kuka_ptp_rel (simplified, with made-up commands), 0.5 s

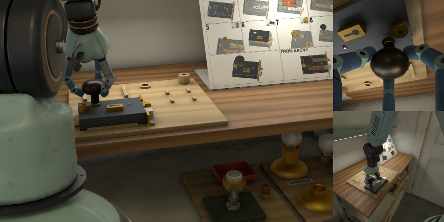R joints -5 20 124 -6 12 -47, 448 41 85, 28 2 -96, 50 85 16, 45, tips 0 -28 146, 27 16 146, -27 16 146. Torso joints 274. Base. Camera -511 -247 424, 92 12 -38, 12 -99 -3

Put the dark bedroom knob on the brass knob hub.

PTP_REL {A1 -0.03, A2 0.22, A3 0.12, A4 -0.86, A5 -0.29, A6 1.35}
GRIP(48.8)
SET_thumb({thumb_x 0.0, thumb_y -19.0, thumb_z 6.2})
SET_index({index_x 24.2, index_y 12.4, index_z 9.1})
SET_middle({middle_x -25.8, middle_y 14.2, middle_z 10.1})
